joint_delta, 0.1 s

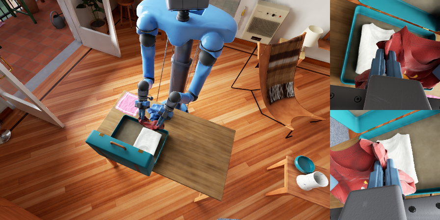R joints -19 4 134 -1 -93 25, 514 -69 254, 67 22 -71, 0 -95 -30, 7. L joints -21 4 134 -3 -94 26, 513 64 255, 67 -20 -71, 0 -96 28, 7. Torso joints 676. Base. Camera 1007 268 1310, -50 -17 -85, -39 92 4

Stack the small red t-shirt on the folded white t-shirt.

R506505468503525494499 L509504469505528495499 B500500500
